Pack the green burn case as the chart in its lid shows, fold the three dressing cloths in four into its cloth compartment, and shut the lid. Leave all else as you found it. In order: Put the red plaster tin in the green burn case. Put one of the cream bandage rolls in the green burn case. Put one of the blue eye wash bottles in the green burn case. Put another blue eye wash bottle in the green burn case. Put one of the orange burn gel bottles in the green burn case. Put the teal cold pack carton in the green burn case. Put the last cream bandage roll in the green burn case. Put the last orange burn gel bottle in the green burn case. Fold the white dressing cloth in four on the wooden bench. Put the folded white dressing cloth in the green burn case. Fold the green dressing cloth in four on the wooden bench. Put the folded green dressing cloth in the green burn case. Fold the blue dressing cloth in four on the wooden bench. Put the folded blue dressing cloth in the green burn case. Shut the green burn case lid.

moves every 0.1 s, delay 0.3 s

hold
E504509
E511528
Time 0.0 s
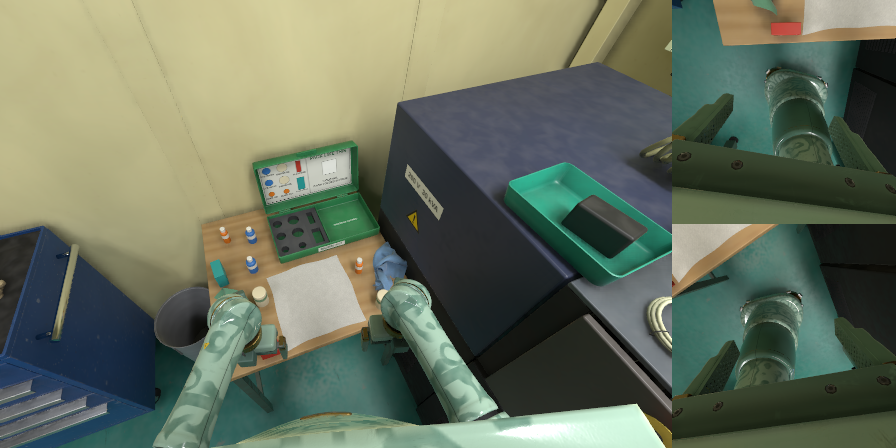C550 R532685309500600500600500509110e557616243 L456685303501600500600499509110e444616232 E495550

E519547
E521552
E515538
hold
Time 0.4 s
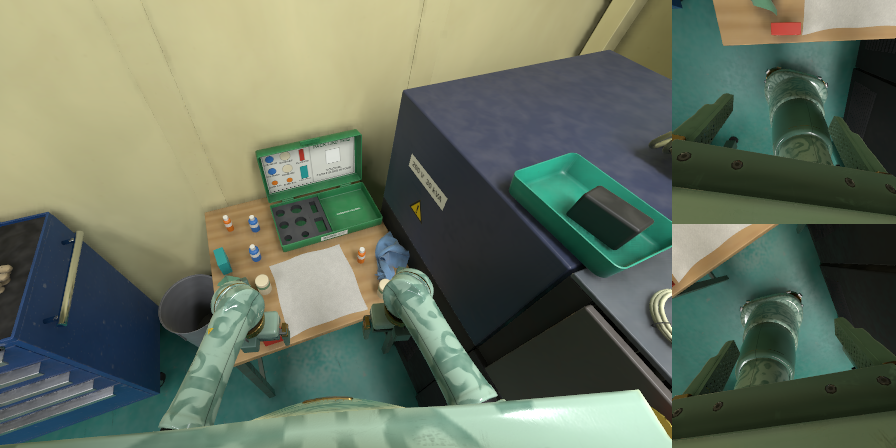C554 R534684309500600500600500507110e557615242 L457684304501600500600499506110e444614234 E496554

hold
hold
hold
hold
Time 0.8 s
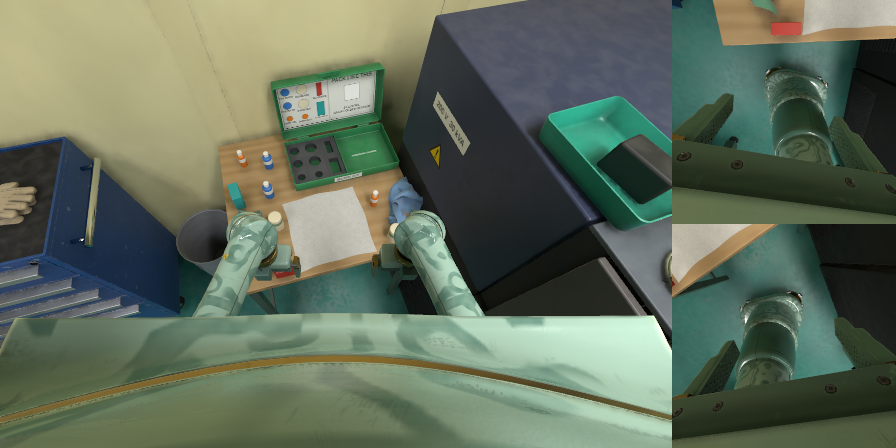C563 R538681309500600500600500501110e558612241 L462681309501600500600499500110e444612240 E500563

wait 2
Re516500505
Re531498511
R501500500e537496516
Re536494518
Re534492520
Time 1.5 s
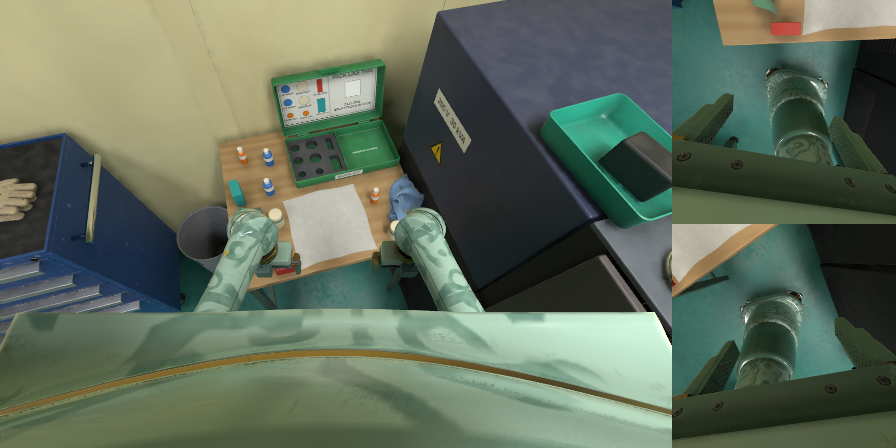C563 R538681309500600500600500501110e560612242 L462681310501600500600499500110e444612241 E500563

Re532490522
Re530487525
Re528486526
Re524484527
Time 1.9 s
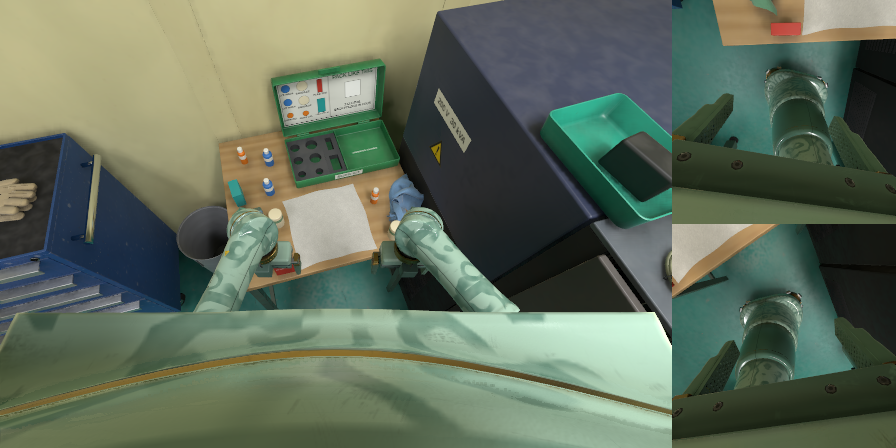C563 R538681309500600500600500500110e574610249 L462681310501600500600499500110e444612241 E500563

Re521483527
R501498499500500500500e515487520 L500498500500502500500
R501497499e508493510 L500497500500504500500
R500495500 L500495499500507500500
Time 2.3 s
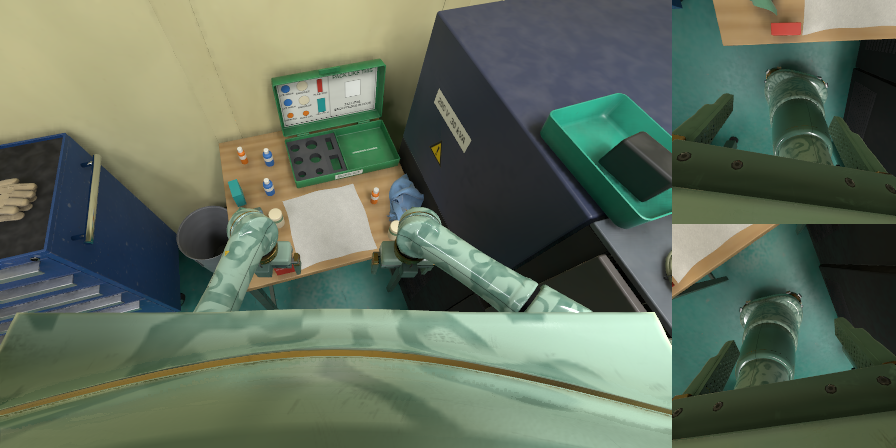C563 R538681309500600500600500500110e585604259 L462681310501600500600499500110e444612241 E500563

R499493500 L500493499500511500500
R499491500501500500500 L500491500500515500500
R500489501 L500489500500518500500
R500488501501500500500 L500488500500519500500
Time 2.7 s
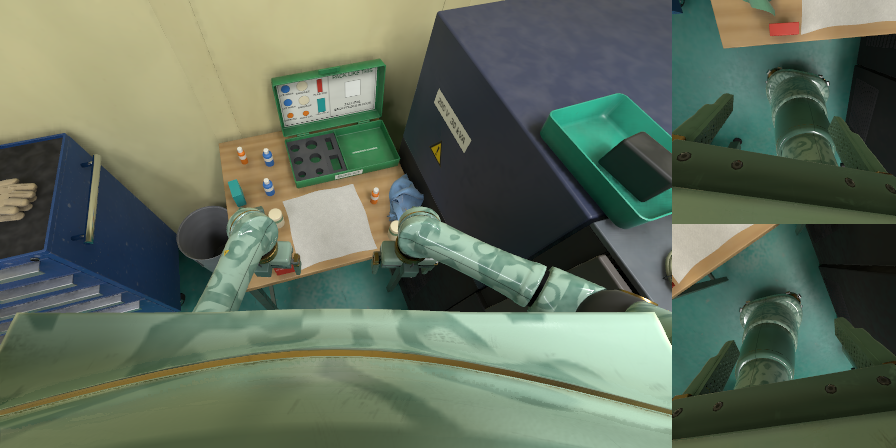C563 R538680309500600501600500500110e589600265 L462680309500600500600500494110e444612241 E500563

R500488502 L500488500500520500500
R500488501501500500500 L500487500500520500500
R500488501501500500500 L499488500500519500500
R500487501501500500500 L500488500500519500500
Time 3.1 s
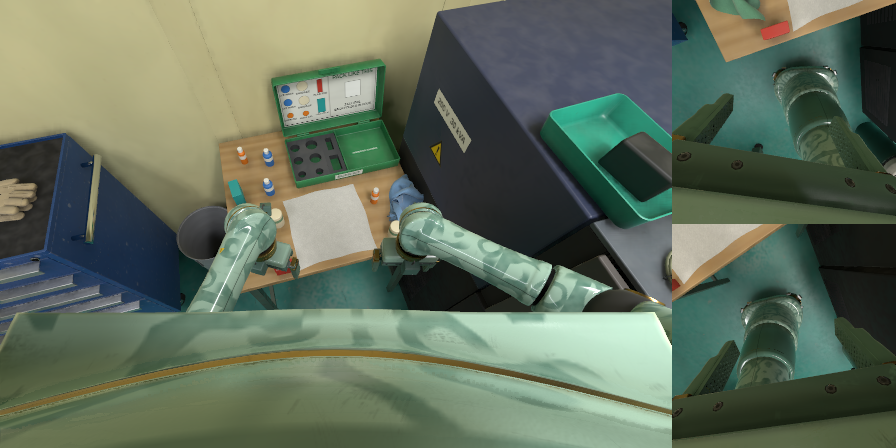C563 R538676310500600502600500500110e591600265 L462676309500600500596500470110e441612240 E500563

R500488502501500500500 L500488500499520500500
R500488502501500500500 L500488500499520500500
R500488501501500500500 L500488500500519500500
R499488501501500500500 L500488500500519500500
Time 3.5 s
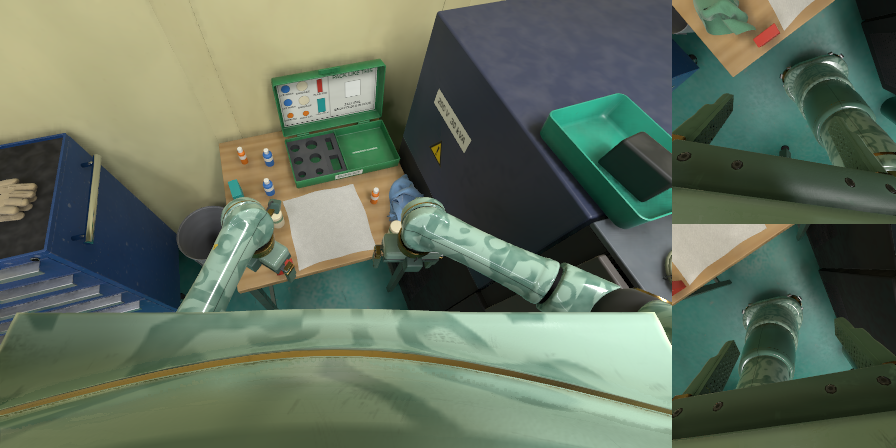C563 R538671310500600503600500500110e593599265 L462671310501600501583500445110e438612241 E500563

R499488501 L500488500500519500500
R500488501501500500500 L500488500500519500500
R500488501502500500500 L500488500500519500500
R500488501 L499488499500520500500
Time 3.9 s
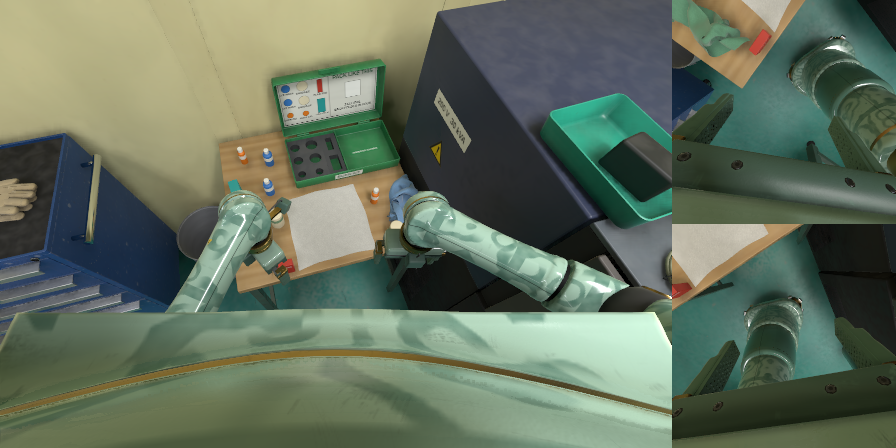C563 R538666311500600505600500500110e594598265 L462665310500600500564500423110e434612242 E500563

R500488501 L500488499500520500500
R500488501501500500500 L500488500500519500500
R500488501 L500488500499519500500
R499488501501500500500 L500488500499519500500
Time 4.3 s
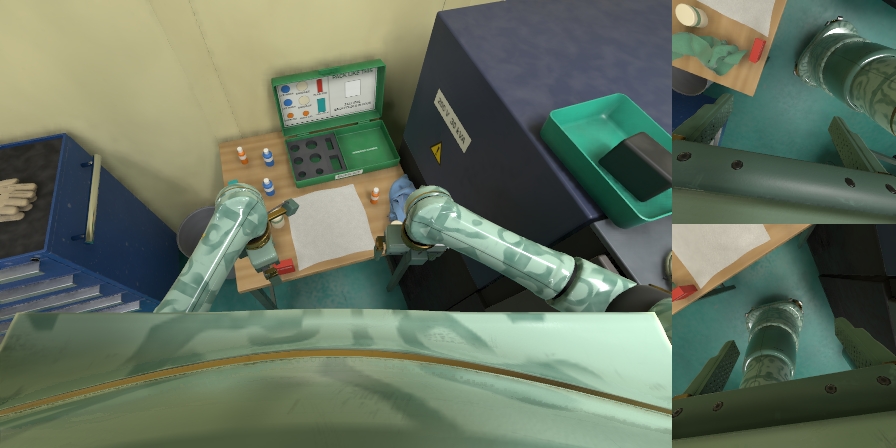C563 R538661311500600507600500500110e595597265 L462660309500600500540500408110e431611244 E500563

R500488501 L500488500500519500500
R500488501501500500500 L500488500500520500500
R500488501 L500488500500520500500
R499488502501500500500 L500488500500519500500
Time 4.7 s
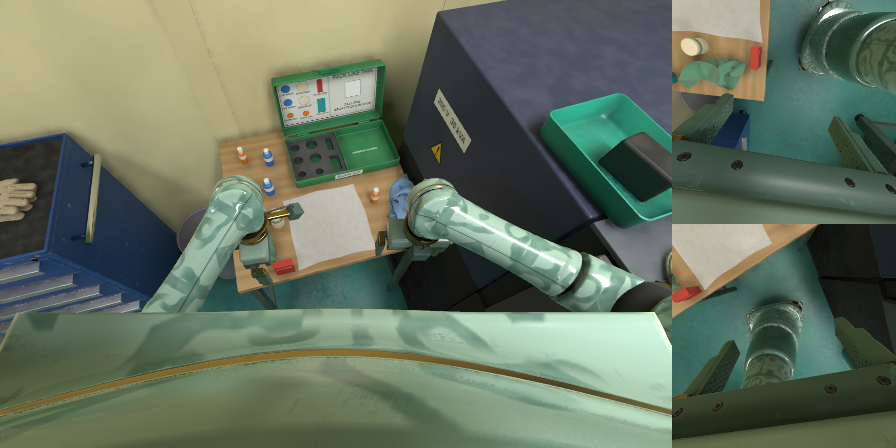C563 R538656312500600508600500500110e596596266 L462655309500600500513500401110e428611246 E500563

R500488502502500500500 L500488500500519500500
R500488501 L500488500500519500500
R500488500 L500488500500519500500
R499488501501500500500 L500488499499519500500
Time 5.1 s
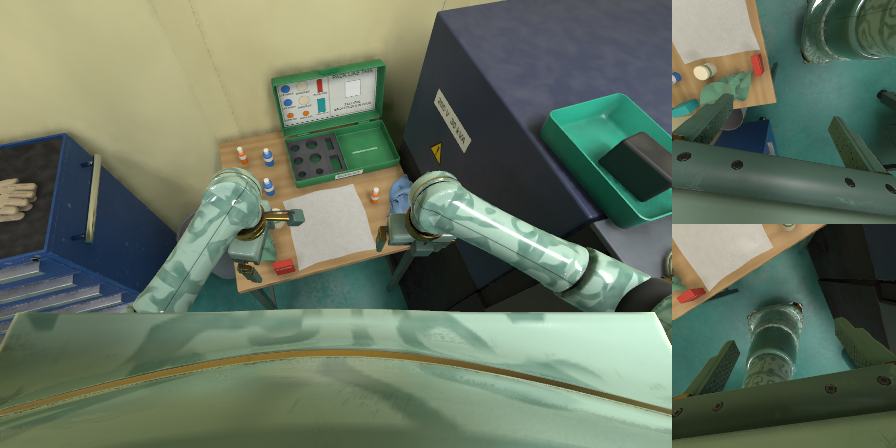C563 R538651313500600509600500500110e597595267 L462651310500600500484500401110e425610249 E500563

R500488501 L500488500499520500500
R500488501501500500500 L500488500500520500500
R500487501501500500500 L500488500500519500500e484492514
R499488501 L500487500500519500500e476487521
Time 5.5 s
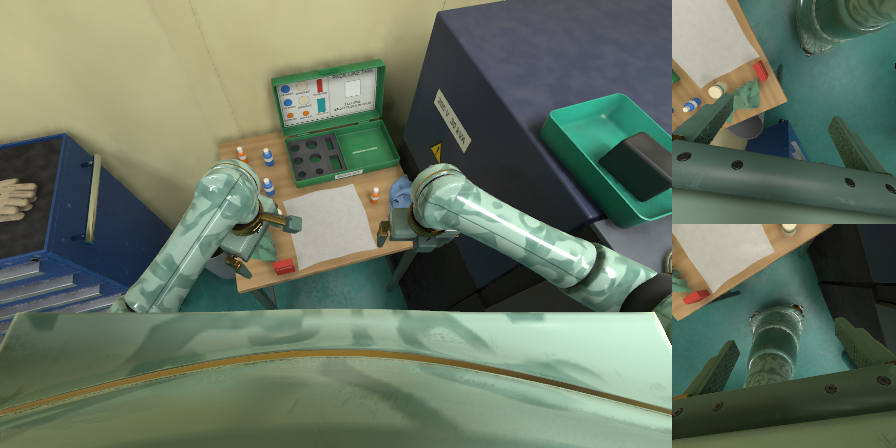C563 R538646313500599511600500500110e598594268 L462646309500600500457500410110e422608251 E500563

R499488501501500499500 L499488500500519500500e475485522
R499488502 L500488500500519500500e479485520
R500488502501500500500 L500488500500519500500e482486519
R500488501 L500488500499520500500e486488516
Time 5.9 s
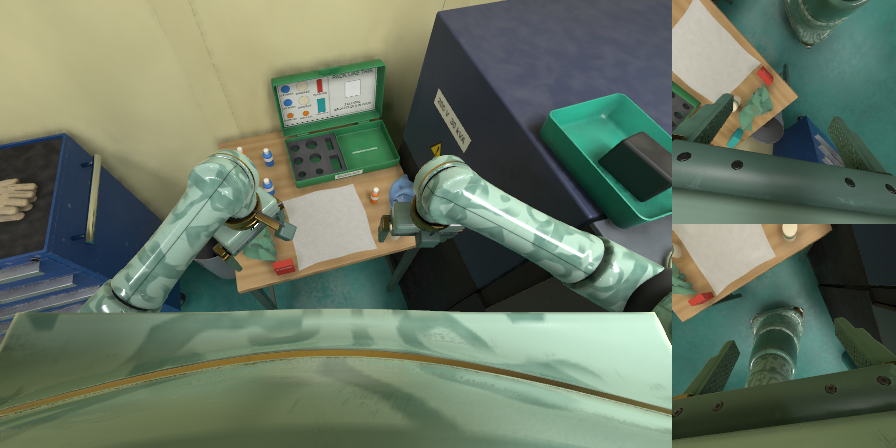C563 R537640314500599513600500500110e599592270 L462640309500600500430500428110e413604259 E500563

R500488500501500500500 L501487500499520500500e486486516
R500487501502500500500 L501487500500519500500e488486515
R500488501 L500488499500519500500
R500488501501500500500 L500488499500520499500e491489512
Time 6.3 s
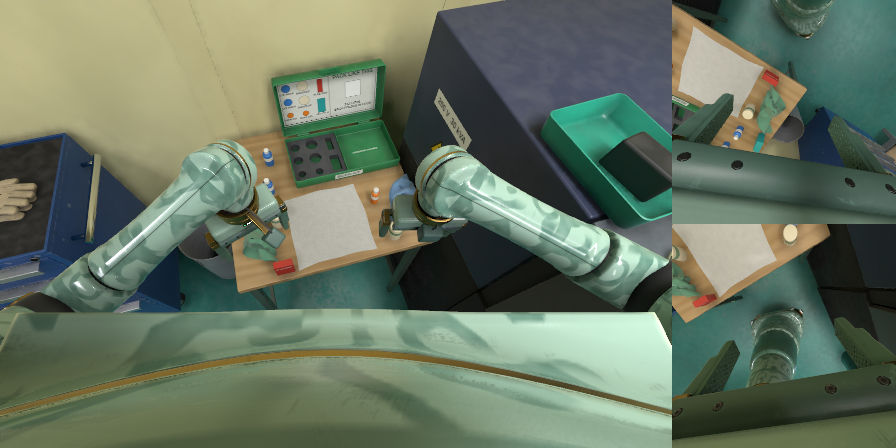C563 R537636314500599514600500500110e599591272 L462636309500600500415500447110e408599265 E500563

R500488501501500500500 L500488500499520500500e490487514
R500489501 L500489500499517500500e493489512
R500490501501500500500 L500490500500515500500
R500492501 L500492500500512500500
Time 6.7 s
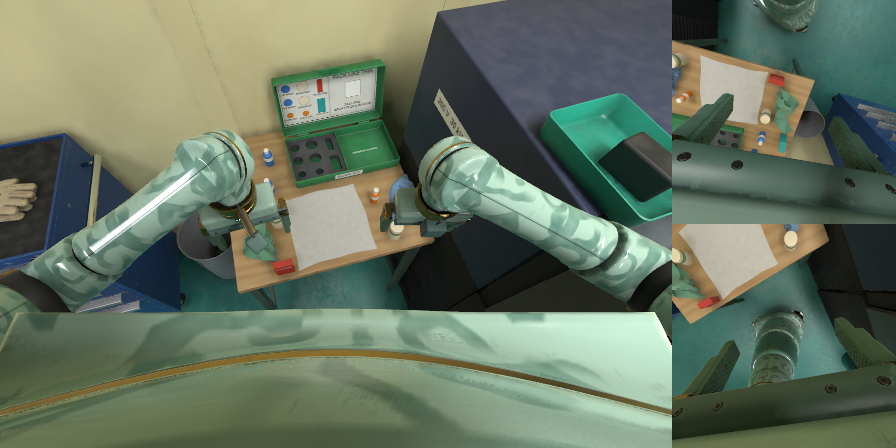C563 R537630315500599516600500500110e600589274 L462630309500600501403500478110e403593272 E500563

R500495500 L500495499500508500500
R500497500 L500497499500504500500
hold
hold
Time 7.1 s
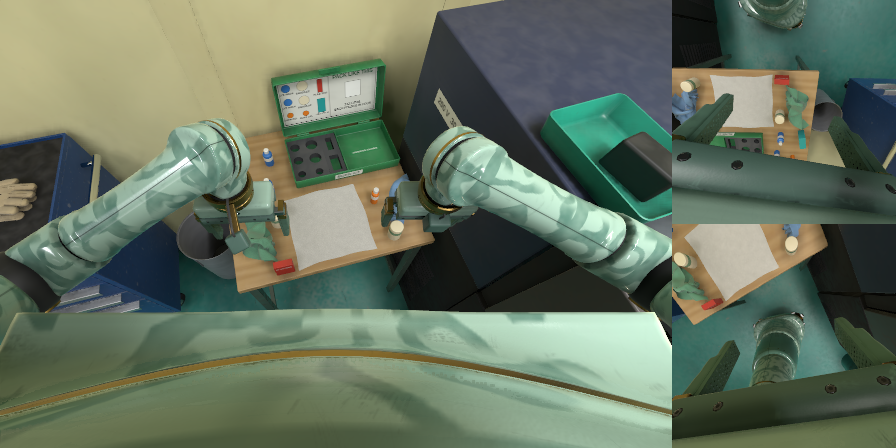C563 R537626315500598517600500500110e600588275 L462626309500600500400500496110e401591274 E500563

hold
R500501499 L500501500
R499504499e502501503 L500504500e496498505
R499509499e504502506 L500508500e492497509
R500513500e504505507 L500512500e491500509
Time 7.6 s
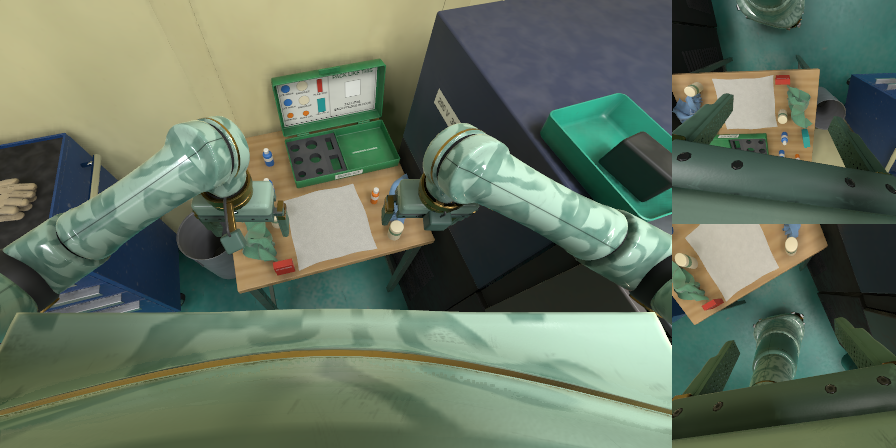C563 R537626315500598517600500500110e601588276 L462626309500600500400500500110e401590275 E500563

R501515501e504509506 L500515500e493505508
R501519500e504513505 L500519500e493509507
R500523499e503516504 L500523499e494512506
R500526499e502518503 L500526499e496515504
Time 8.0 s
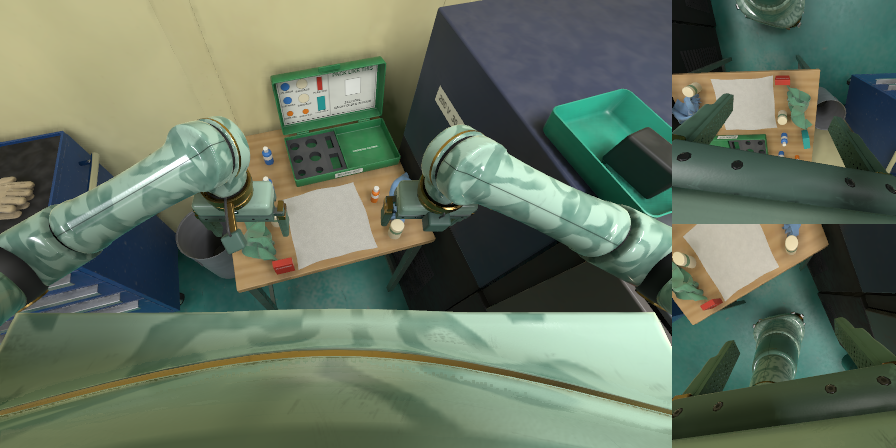C563 R537626315500598517600500500110e602586278 L462626309500600500400500500110e399587277 E500563

R500526500e502518502 L500526500e496516503
R500523500e502517502 L500523500e497516503
R500521500e502517503 L500521500e497515503
R500520499e501518503 L500520500e497516503
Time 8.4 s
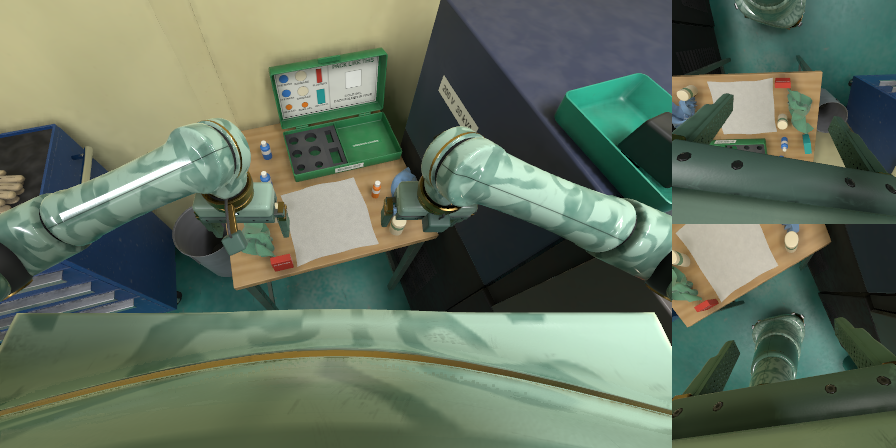C563 R537627315500598517600500500110e603584279 L462627309500600500400500500110e396584280 E500563

R500521499e501519503 L500521499e498517503
R500520500e501518503 L500520500e498517504
R502500500500500500500 L502499501
hold
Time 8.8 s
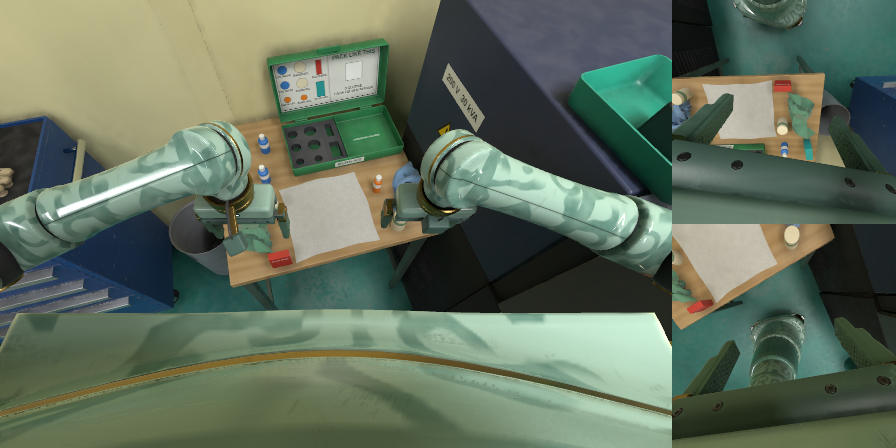C563 R537628315500598517600500500110e604582280 L462628309500600500400500500110e396581281 E500563

R501501500
hold
R500500500
hold
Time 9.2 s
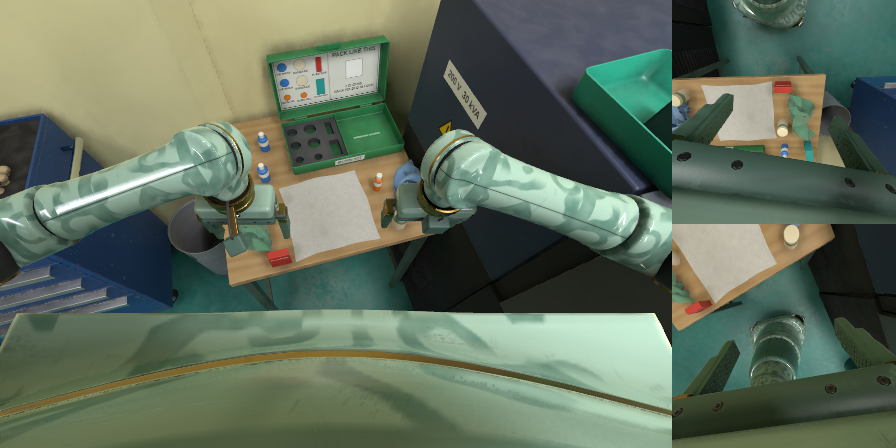C563 R537628315500598518600500500110e604582280 L462628309500600500400500500110e396580281 E500563

B500505500
B500516500
B500527500
B500534500
B500535500
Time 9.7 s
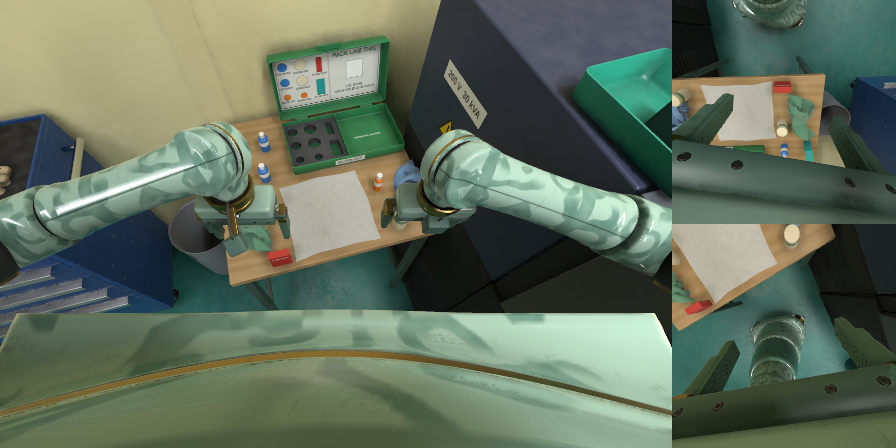C563 R537628315500598518600500500110e603582280 L462628309499600500400499500110e395580281 E500563

B500529500
B500517500
hold
hold
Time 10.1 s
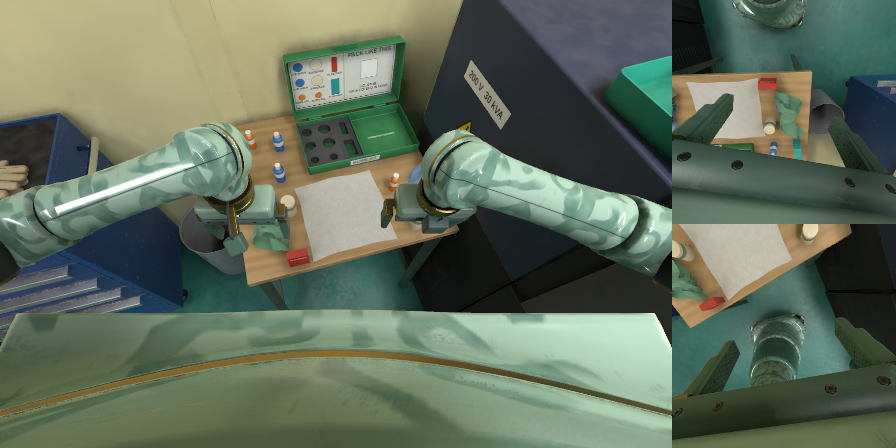C563 R538628315501598517600499500110e607582280 L462628309500600500400500500110e399580281 E500563

hold
hold
hold
R499499500501500500500 L499500500500498499496
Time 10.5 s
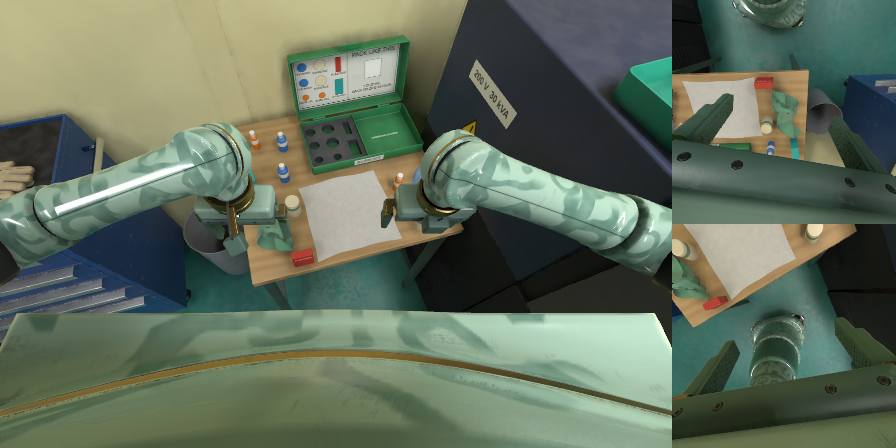C563 R537628315500598517600500500110e603582280 L462628309500600500400500500110e394580281 E500563

R501500500502500500500 L502499501499496499493
R501500500503500500500 L503499502498492498500
R498499500504500500500 L503498503498488497496
R496498500506500500500 L502499503497485496500
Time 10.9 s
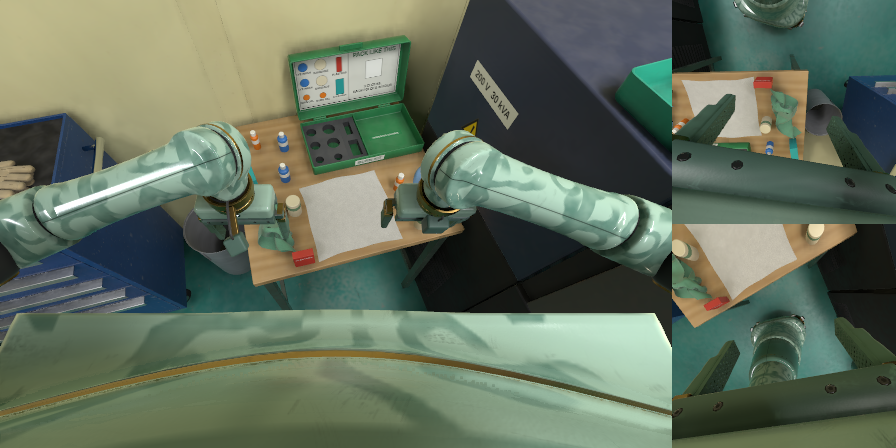C563 R537628315500598518600500500110e604582280 L462628309501600500400501498103e396580281 E500563

R496498500507500500500 L502498504497484496497
R498499500507500500500 L503498504497483496500
R499499501507500500500 L503498504497483496496
R498498501507500500500 L503498505497482495500
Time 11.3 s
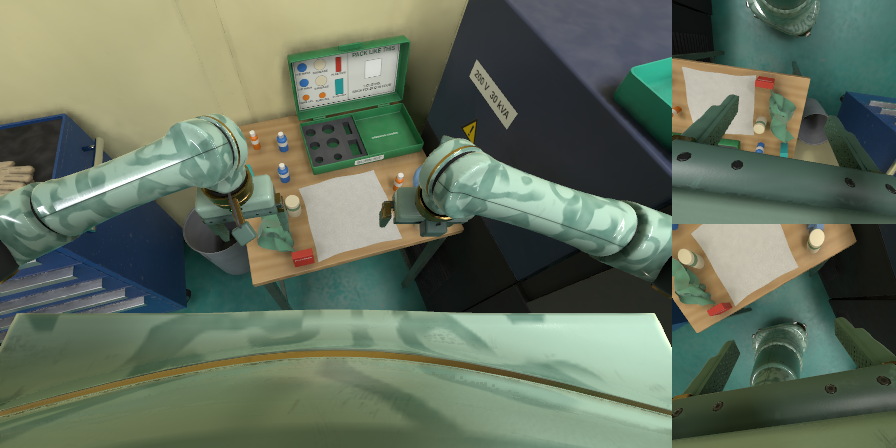C563 R536627315500597525600499500110e604583279 L463628311505600497402504480096e395580281 E500563

R497498501507500500500 L503498505497482495497
R496498500507500500500 L503499505497483495500
R497498500507500501500 L503498505497483495496
R498498500507500500500 L503498505497483495500e499503496
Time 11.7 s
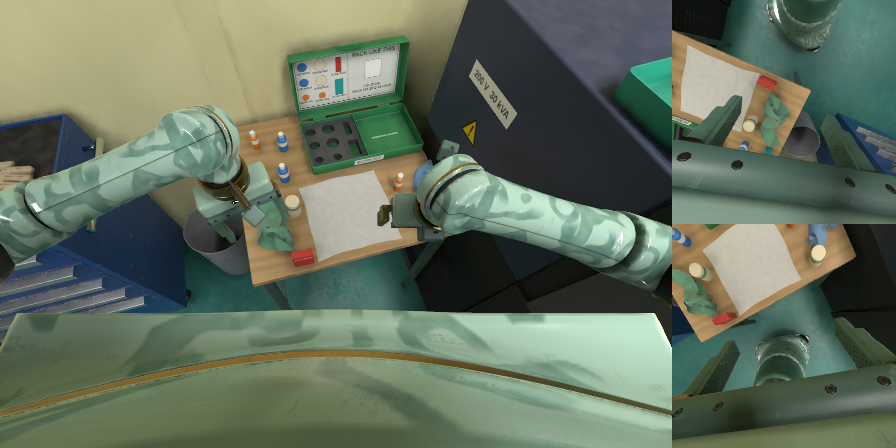C563 R535627316501593536600499500110e603585277 L464627313513599494412509453089e394579281 E500563

R498499501507500500500 L504498505497482496496e499504495
R497499500507500500500 L503498505497482496500
R497498500507500500500 L503498505497483495497
R497498500507500500500 L503498505497483495500
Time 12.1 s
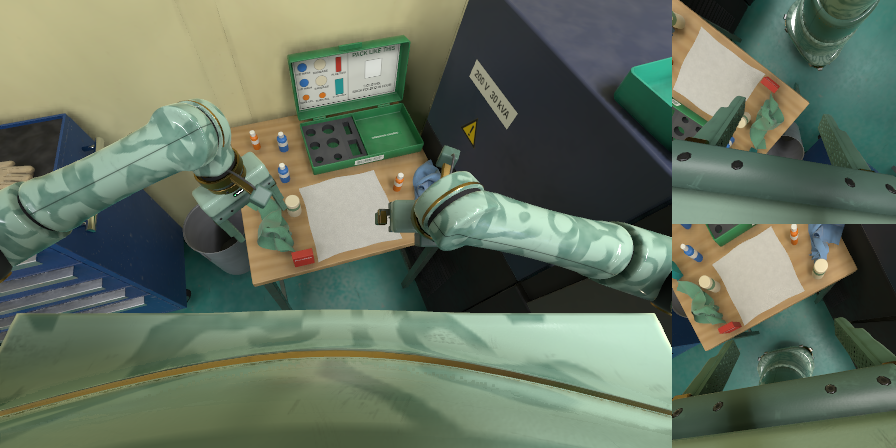C563 R534626316500590544600499500110e603586275 L466626315521598494426512434081e393580280 E500563

R497498501507500500500 L503498505496483495496
R498498501507500500500 L503498506496482495500
R498498500507500500500 L503498506497483496497
R497498500507500500500 L503498505497483496500
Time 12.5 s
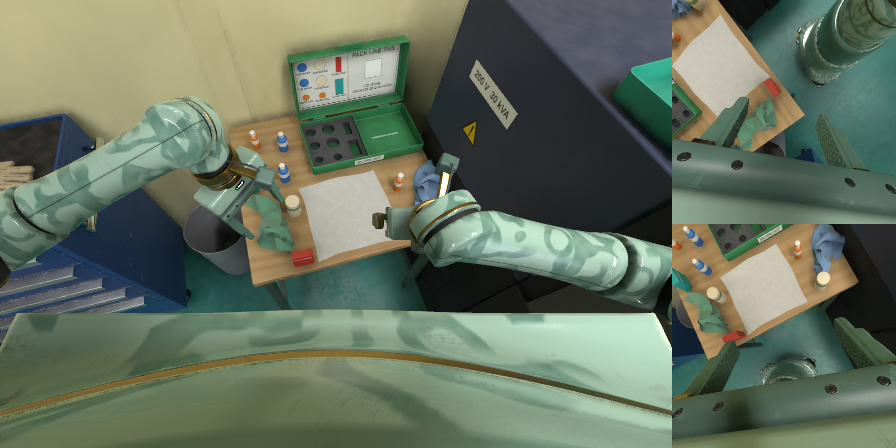C563 R533626316500585552600499500110e603587274 L467625317528596496446512417074e393581278 E500563

R497498500507500501500 L503498505497483495496
R497498500507500501500 L503498506497482495500
R498498500507500500500 L503498506497482495497
R498497500507500500500 L503498506497483496500
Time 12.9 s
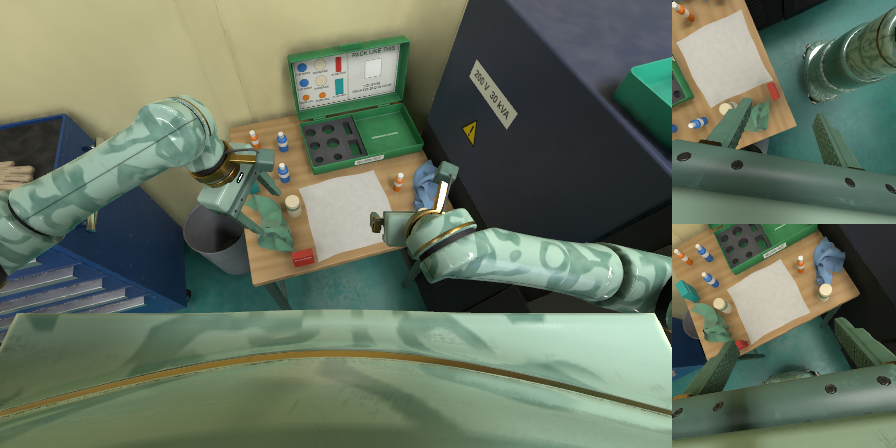C563 R532625317500580561600500500110e602589272 L468625320535594499469510406067e392581277 E500563

R497497500507500500500 L502498506497483496496
R497498500507500500500 L502498506497483495500e500505494
R497498501506500500500 L502498506497483495500e501506493
R498498500506500500500 L502498506497484496500
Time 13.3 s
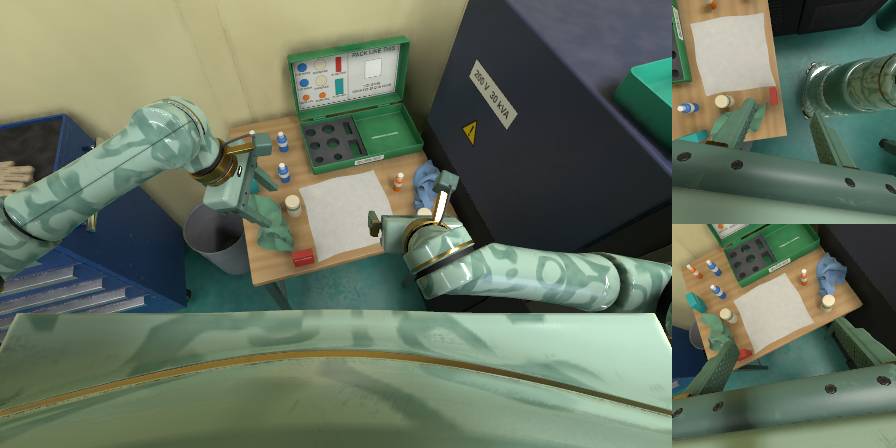C563 R531624317500573568600500500110e602590270 L469624322541591504494507400060e391582275 E500563

R498498500505500500500 L502498505498487497500
R499499500504500500500 L502499503499491498500
L502499502499494498500
R500500500501500500500 L501499501499497499500
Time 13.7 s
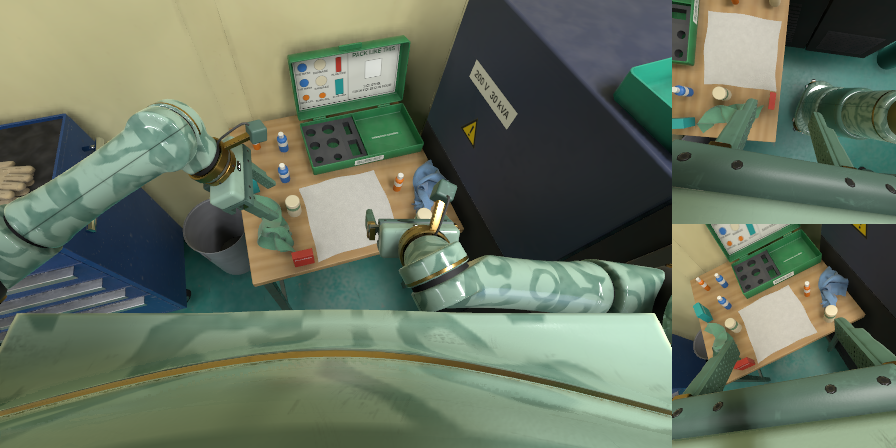C563 R530624317500567575600500500110e601591270 L470624325545589510519502402060e391584273 E500563

hold
hold
hold
Re499505494
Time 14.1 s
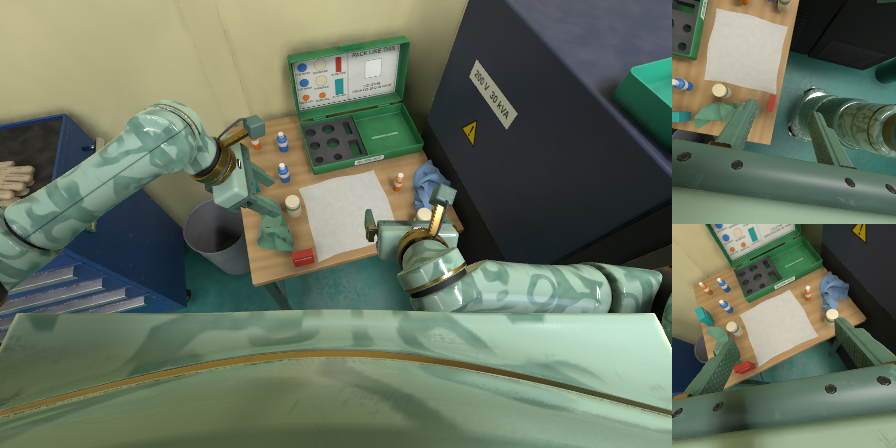C563 R530623317500564576600500500110e601591269 L471623326546588512526500403060e391584272 E500563

Re496513480
R500499499e493519468
Re490521463
Re486520461 L500500499
Re484519461
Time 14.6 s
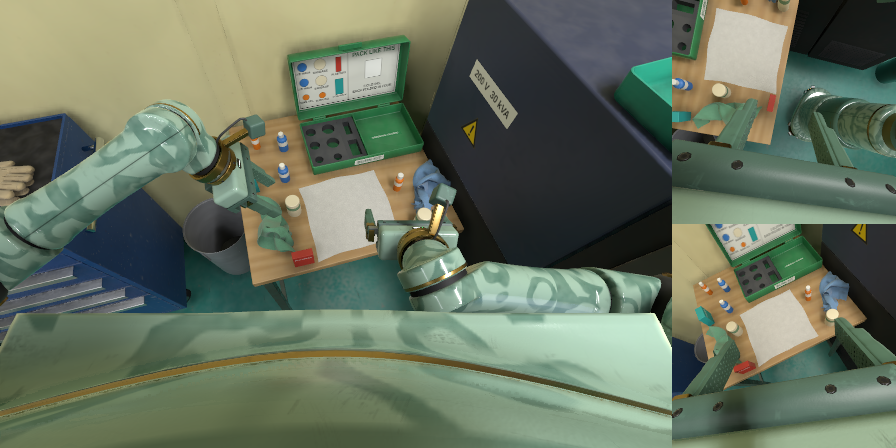C563 R529623317500565576600500500110e601594266 L471623326546588512526500403060e391584272 E500563

R500500500e481517461
Re478515461
Re474513461
R501500499500501500500e479509470
